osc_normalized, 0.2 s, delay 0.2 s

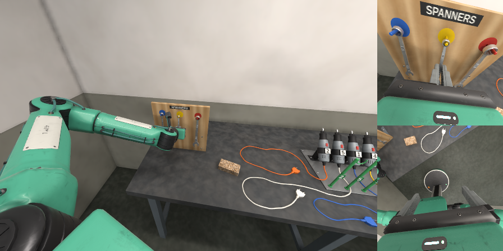R 397 -152 656, 0 0 -100, 0 -100 0, 110. L 646 394 202, 86 30 -40, 33 -94 0, 7. Base. Head 29 35. Camera 132 44 658, 71 40 -58, 48 -87 0

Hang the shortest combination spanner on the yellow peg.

[0.000, 0.000, 0.000, 0.000, 0.000, 0.000, -1.00, 0.036, 0.009, -0.008, 0.005, -0.033, 0.001, 1.00, 0.000, 0.000, 0.000, 0.000, 0.000]
